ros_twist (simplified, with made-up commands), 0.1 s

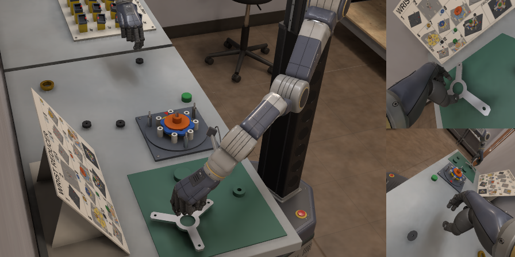R 380 -343 134, 0 0 -100, 26 97 0, 37, tips 15 21 124, 24 73 125, 6 73 125, -10 41 66, -22 39 59. L 692 333 66, -1 -1 -100, -94 35 1, 26, tips 15 -18 124, 15 -76 126, 6 -44 74, -10 -40 66, -21 -39 60. Base. Camera 1349 1070 1125, -52 -58 -63, -77 64 4

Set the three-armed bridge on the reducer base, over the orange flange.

right_twist: {linear: {x: 0.000, y: 0.000, z: 0.000}, angular: {x: 0.00, y: 0.00, z: 0.00}}
right_gripper: {position: 0.037}
right_thumb: {thumb_x: 0.000, thumb_y: 0.000, thumb_z: 0.000}
right_index: {index_x: 0.000, index_y: 0.000, index_z: 0.000}
right_middle: {middle_x: 0.000, middle_y: 0.000, middle_z: 0.000}
right_ring: {ring_x: 0.000, ring_y: 0.000, ring_z: 0.000}
right_little: {little_x: 0.000, little_y: 0.000, little_z: 0.000}
left_twist: {linear: {x: 0.000, y: 0.000, z: 0.000}, angular: {x: -0.01, y: 0.02, z: 0.08}}
left_gripper: {position: 0.026}
left_thumb: {thumb_x: 0.000, thumb_y: 0.000, thumb_z: 0.000}
left_index: {index_x: 0.000, index_y: 0.000, index_z: 0.000}
left_middle: {middle_x: 0.000, middle_y: 0.000, middle_z: 0.000}
left_ring: {ring_x: 0.000, ring_y: 0.000, ring_z: 0.000}
left_little: {little_x: 0.000, little_y: 0.000, little_z: 0.000}
cmd_vel: {linear: {x: 0.000, y: 0.000}, angular: {z: 0.00}}
